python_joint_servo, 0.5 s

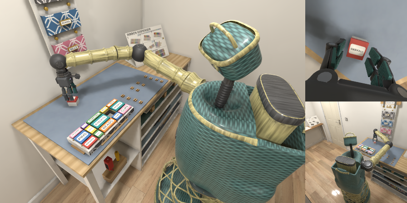R joints 102 26 85 73 100 94 -151, 898 -97 85, -1 0 -100, -30 96 0, 62. Torso joints 437. Base. Camera 194 574 768, 18 -73 -66, -96 -27 3
arm.servo_j([1.776, 0.457, 1.488, 1.270, 1.749, 1.639, -2.631])
arm.gripper.move(0.062)
torso.move(0.437)
base.move(0.000, 0.000, 0.000)

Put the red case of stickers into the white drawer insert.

arm.servo_j([1.761, 0.460, 1.481, 1.286, 1.740, 1.620, -2.629])
